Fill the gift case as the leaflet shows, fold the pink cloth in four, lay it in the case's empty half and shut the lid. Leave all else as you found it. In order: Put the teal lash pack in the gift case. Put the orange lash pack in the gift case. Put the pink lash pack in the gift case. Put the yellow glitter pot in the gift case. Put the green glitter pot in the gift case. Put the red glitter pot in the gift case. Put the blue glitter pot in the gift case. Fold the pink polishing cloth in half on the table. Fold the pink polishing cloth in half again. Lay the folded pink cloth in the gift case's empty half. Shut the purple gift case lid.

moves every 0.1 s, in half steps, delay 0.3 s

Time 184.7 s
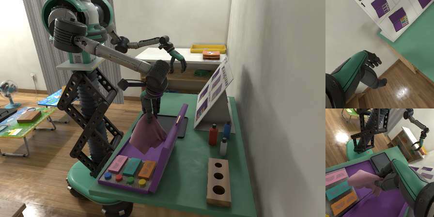C526 R485595423501600498465503594000t515535625i523549625m505550626r488547622l473568609e427524438 L525607612499600501409499540051t514487624i521421626m504421625r488420621l473418609e427570656

R500498498l500499500
hold
R498500500500500500500l500499500
Rl500499500
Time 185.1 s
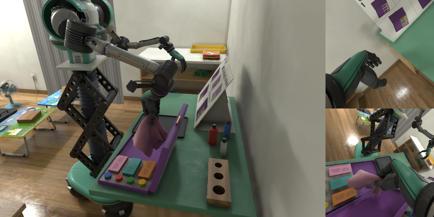C526 R486595421501600497454503589000t515535625i523549625m505550626r488547622l472567609e431524440 L525607612499600501409499540051t514487624i521421626m504421625r488420621l473418609e427570656

hold
Rl500499500
Rl500499500
hold
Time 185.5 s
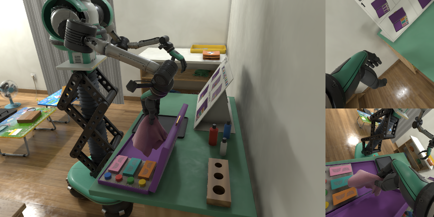C526 R486595421501600497454503589000t515535625i523549625m505550626r488547622l472566609e431524440 L525607612499600501409499540051t514487624i521421626m504421625r488420621l473418609e427570656

Rl500499500
R498506504498500498500
R489522511497502496500l500499500
R482534516493506491500
R477540521491506489500l501499500
